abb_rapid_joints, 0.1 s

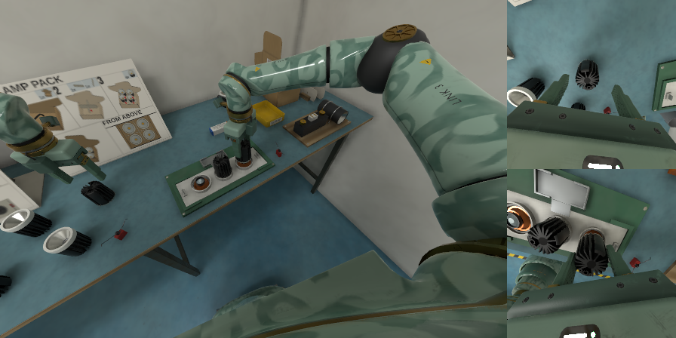R joints 110 23 -113 83 -103 86 -14, 558 -124 96, 0 0 -100, 71 -71 0, 54. L joints 115 43 -123 75 -97 85 -11, 583 338 106, -1 0 -100, -22 -98 1, 80. Torso joints 272. Base. Camera 165 -24 499, 58 -20 -79, -33 -94 0
T_ROB_R: MoveAbsJ [109.6,22.7,-113.1,82.6,-103.3,85.5,-13.6], vmax, fine, tool0;
T_ROB_R: g_MoveTo 53.8;
T_ROB_L: MoveAbsJ [115.2,42.9,-122.9,75.2,-97.1,85.4,-11.1], vmax, fine, tool0;
T_ROB_L: g_MoveTo 80.0;
Set_torso [271.8];
Set_base [0.0,0.0,0.0];

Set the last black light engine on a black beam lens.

T_ROB_R: MoveAbsJ [109.7,22.8,-113.1,82.6,-103.3,85.6,-13.5], vmax, fine, tool0;
T_ROB_R: g_MoveTo 40.6;
T_ROB_L: MoveAbsJ [114.7,43.2,-123.2,74.0,-97.4,85.1,-10.9], vmax, fine, tool0;
